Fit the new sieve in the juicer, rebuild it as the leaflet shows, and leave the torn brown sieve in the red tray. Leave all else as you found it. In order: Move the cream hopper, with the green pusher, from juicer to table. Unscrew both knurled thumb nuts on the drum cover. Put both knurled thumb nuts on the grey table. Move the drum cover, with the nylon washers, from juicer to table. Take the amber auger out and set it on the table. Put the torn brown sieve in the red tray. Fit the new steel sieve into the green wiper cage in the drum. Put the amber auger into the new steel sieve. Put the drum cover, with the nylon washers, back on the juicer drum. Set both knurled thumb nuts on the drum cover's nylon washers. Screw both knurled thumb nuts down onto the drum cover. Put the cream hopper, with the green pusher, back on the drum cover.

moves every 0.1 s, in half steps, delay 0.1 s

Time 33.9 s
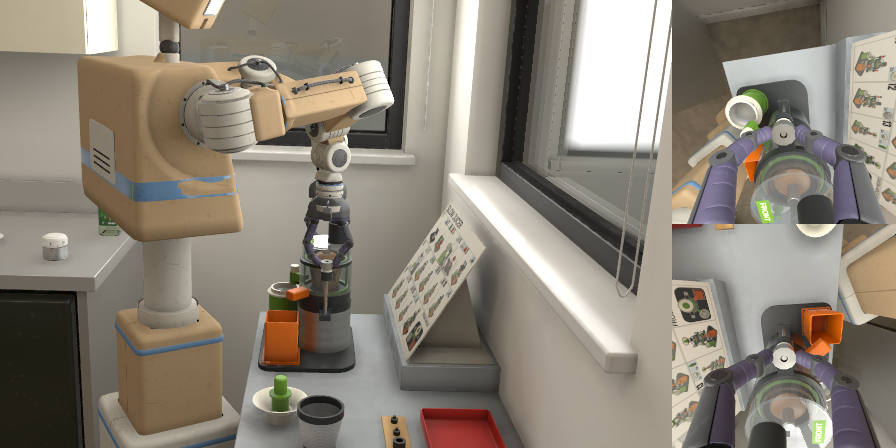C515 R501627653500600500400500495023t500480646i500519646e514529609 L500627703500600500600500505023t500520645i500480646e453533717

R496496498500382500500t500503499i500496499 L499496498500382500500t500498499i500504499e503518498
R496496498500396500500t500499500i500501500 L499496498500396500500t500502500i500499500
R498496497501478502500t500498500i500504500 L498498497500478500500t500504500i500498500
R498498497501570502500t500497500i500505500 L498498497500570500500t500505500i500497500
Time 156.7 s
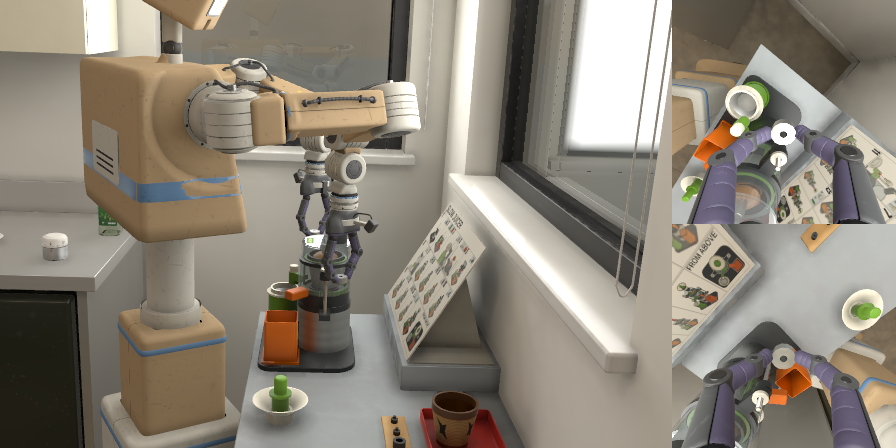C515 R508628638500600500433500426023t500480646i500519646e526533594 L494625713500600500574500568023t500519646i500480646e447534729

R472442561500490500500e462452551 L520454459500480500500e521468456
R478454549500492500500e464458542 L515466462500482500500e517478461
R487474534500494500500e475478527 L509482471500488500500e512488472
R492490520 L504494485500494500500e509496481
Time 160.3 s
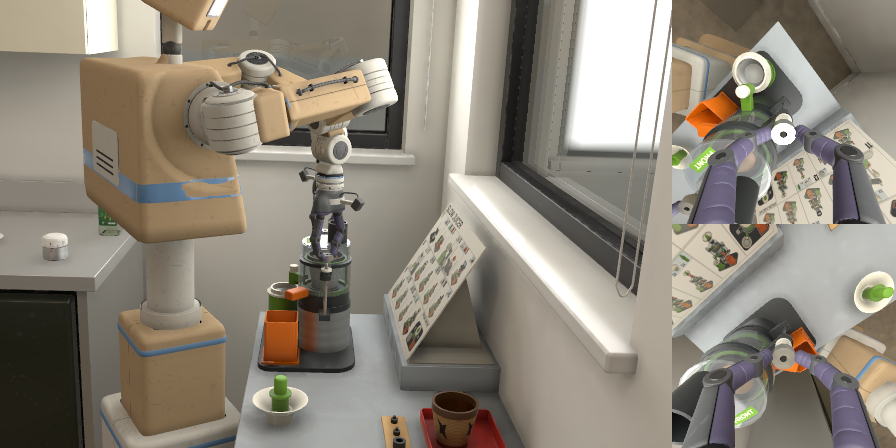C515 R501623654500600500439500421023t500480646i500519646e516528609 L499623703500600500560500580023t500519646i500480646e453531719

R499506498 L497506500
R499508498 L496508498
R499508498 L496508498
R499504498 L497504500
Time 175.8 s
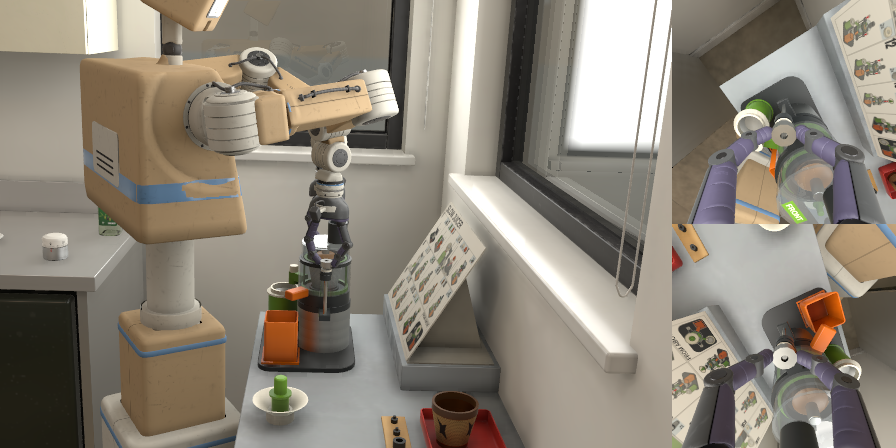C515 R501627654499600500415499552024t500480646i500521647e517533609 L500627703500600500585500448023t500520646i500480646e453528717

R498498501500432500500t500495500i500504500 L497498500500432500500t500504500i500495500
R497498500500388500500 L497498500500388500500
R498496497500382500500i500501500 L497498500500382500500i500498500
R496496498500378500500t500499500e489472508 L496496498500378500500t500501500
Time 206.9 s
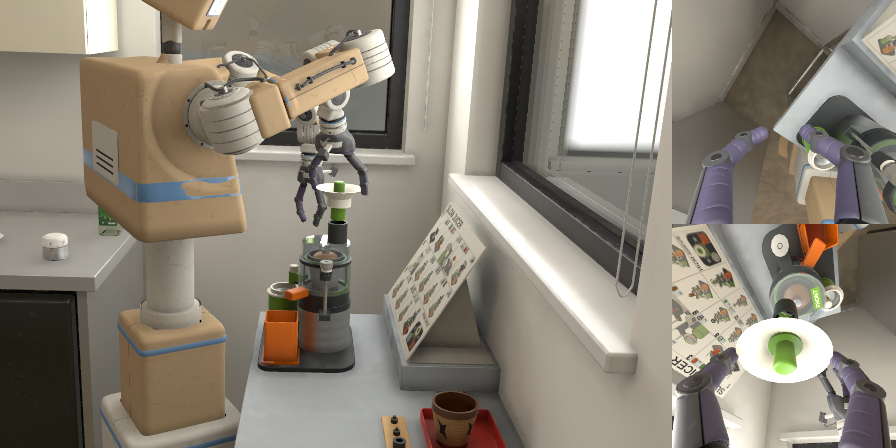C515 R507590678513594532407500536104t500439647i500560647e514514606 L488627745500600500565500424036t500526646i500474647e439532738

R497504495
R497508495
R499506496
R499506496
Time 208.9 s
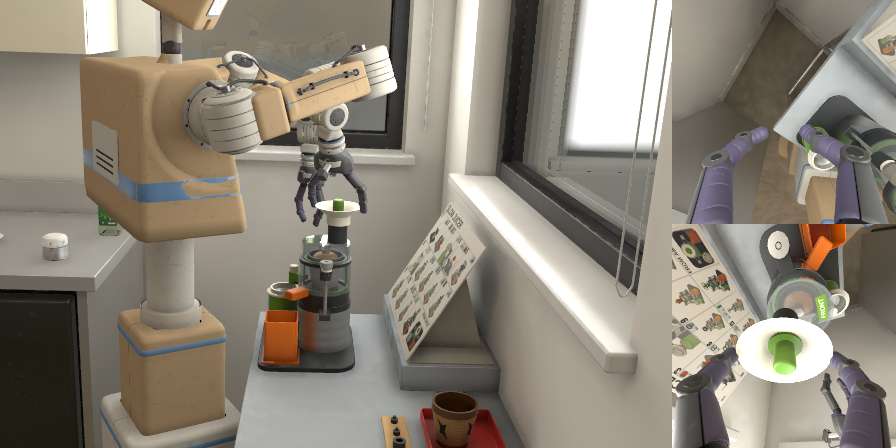C515 R506601678513594532407501536104t500439647i500560647e516521607 L488627745500600500565500424036t500526646i500474647e439532738

R498508497
R499508496
R499506496
R499504496
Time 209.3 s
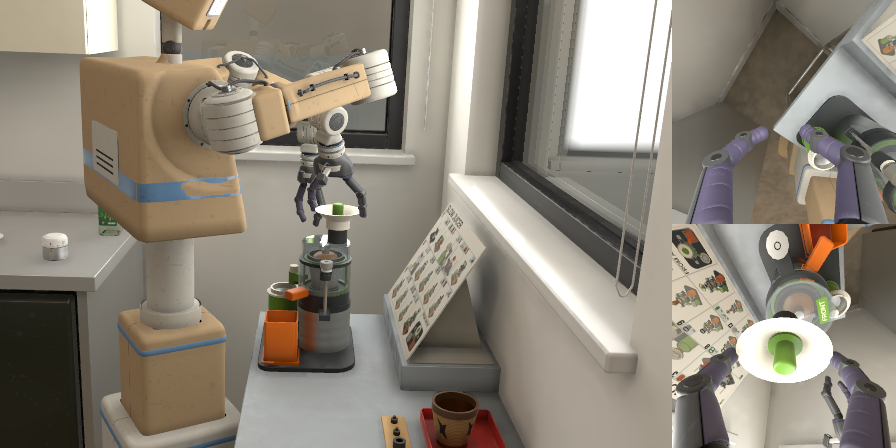C515 R506604678513594532407501536104t500439647i500560647e516522608 L488627745500600500565500424036t500526646i500474647e439532738

R498502497
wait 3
Rt500503501i500495501
Rt500499500i500501500
Rt500498500i500503500
R499498496t500496500i500504500
Rt500494500i500506500
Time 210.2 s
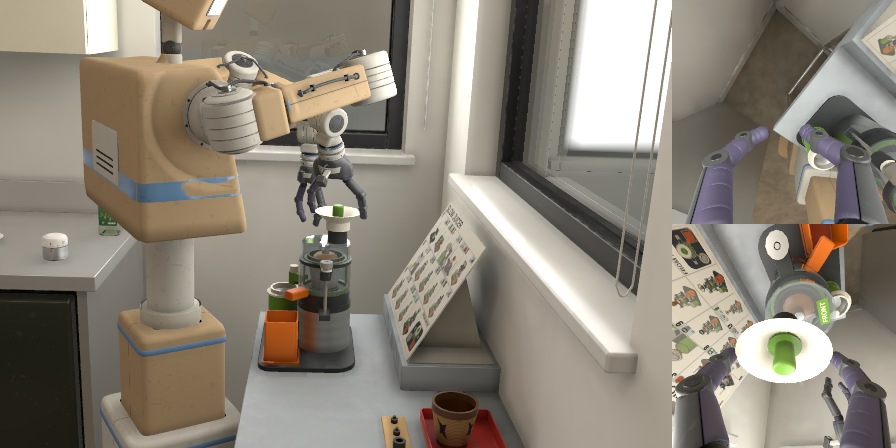C515 R506604678513594532407501536109t500437647i500562647e516523608 L488627745500600500565500424036t500526646i500474647e439532738

Ri500504500
hold
hold
hold
Rt500499500i500502500
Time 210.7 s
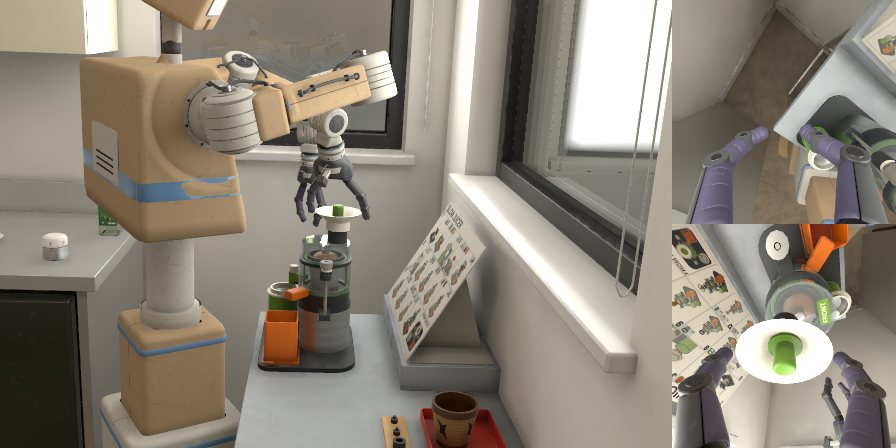C515 R506604678513594532407501536119t500431647i500567647e516523608 L488627745500600500565500424036t500526646i500474647e439532738

R498484497t500495500i500506500
R498464497
R496454488
R493450476
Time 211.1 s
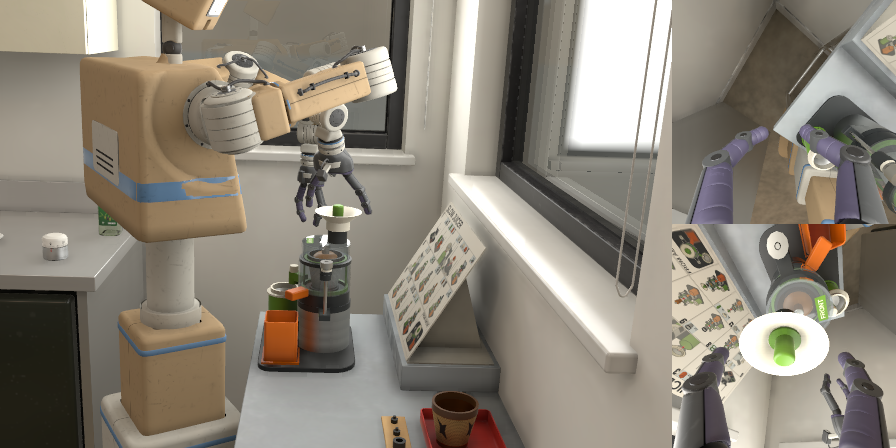C515 R506599677513594533407501536126t500426646i500573647e516520606 L488627745500600500565500424036t500526646i500474647e439532738

R485470454e511476470
R480504433e521494463
R475534420
R473552416
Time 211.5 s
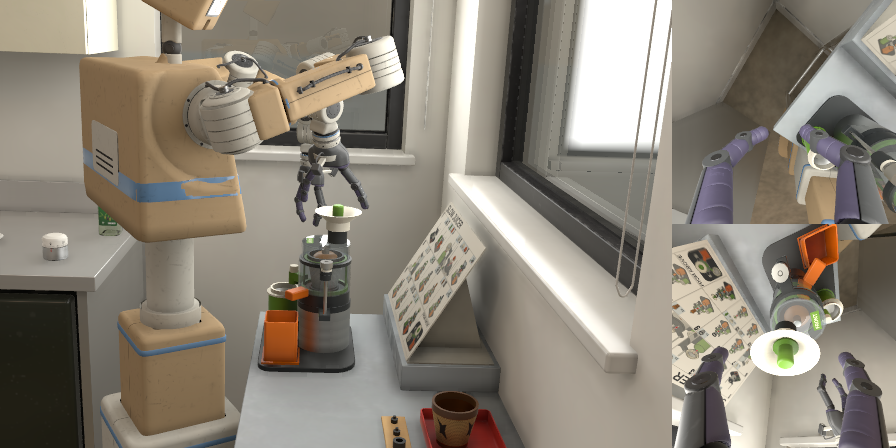C515 R503597667513593533407501536126t500426646i500573647e518517601 L488627745500600500565500424036t500526646i500474647e439532738

R473562419
R474568421
R474570425
R474572425
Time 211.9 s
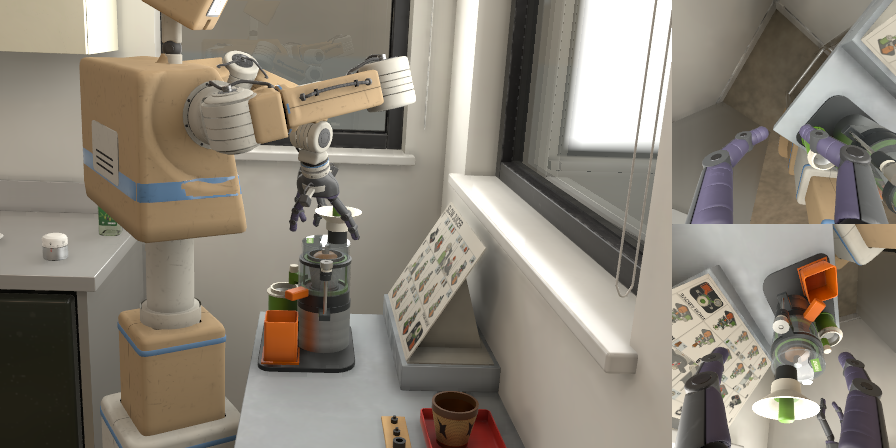C515 R498611650513593533407501536126t500426647i500573647e524524595 L488627745500600500565500424036t500526646i500474647e439532738

R475572427
R476570431
R480560441e510552486
R486544456e504540485
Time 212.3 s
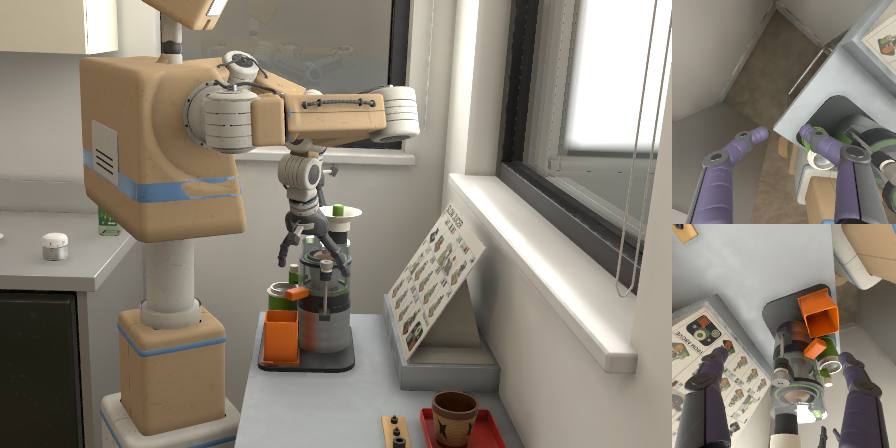C515 R493629634513594533407500536126t500426647i500573647e527540592 L488627745500600500565500424036t500526646i500474647e439532738

R489524474
R494508487
hold
R497498500
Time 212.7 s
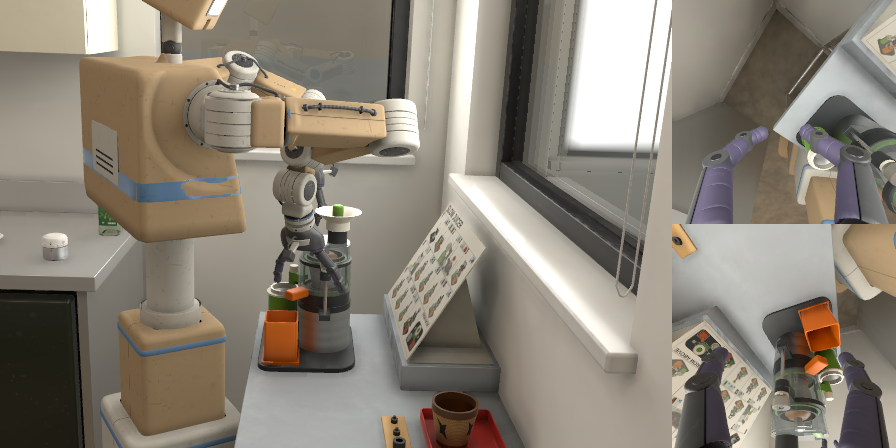C515 R492632630513594533407500536126t500426647i500573647e527544591 L489627745500600500565500424036t500526646i500474647e439532738

hold
hold
hold
hold
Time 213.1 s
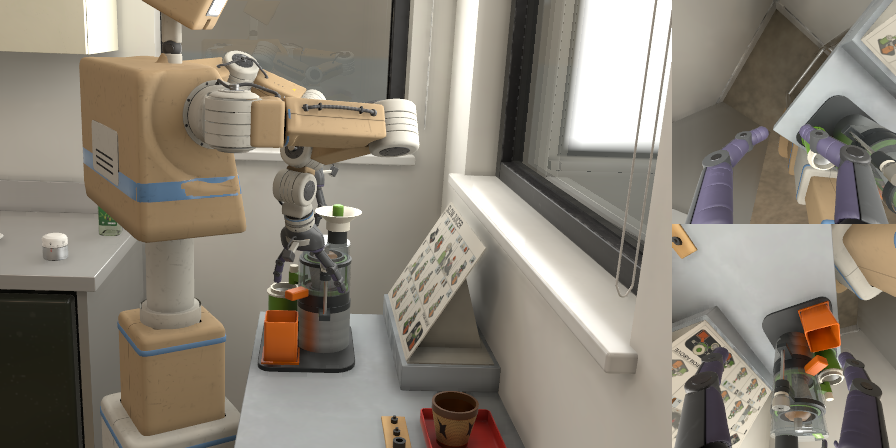C515 R492632631513594533407501536126t500426647i500573647e527544591 L488627745500600500565500424036t500526646i500474647e439532738

hold
hold
hold
hold
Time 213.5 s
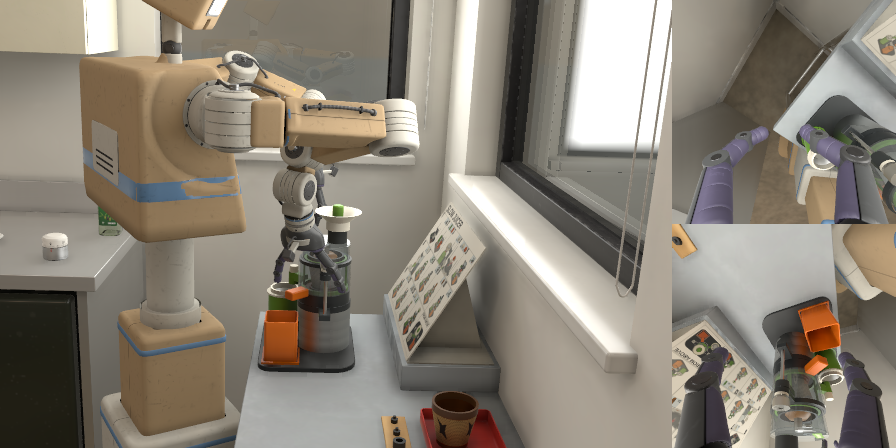C515 R492632631513594532407501536126t500426647i500573647e527544591 L488627745500600500565500424036t500526646i500474647e439532738

hold
hold
hold
hold
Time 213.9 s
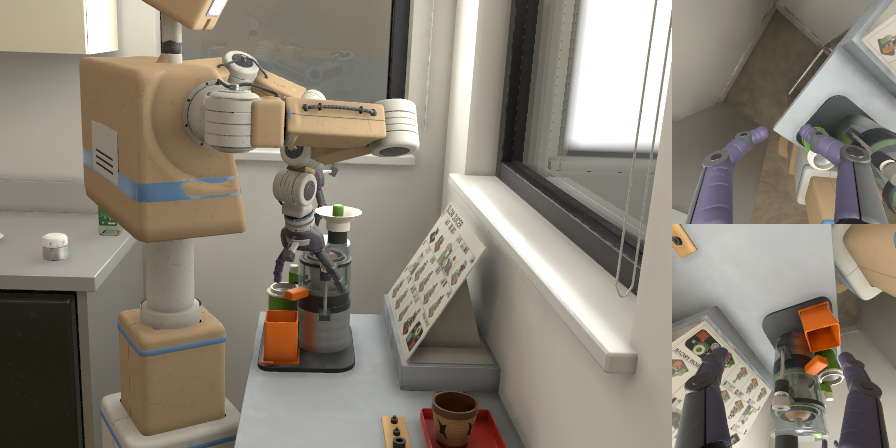C515 R492632631513594533407501536126t500426647i500573647e527544591 L488627745500600500565500424036t500526646i500474647e439532738

done
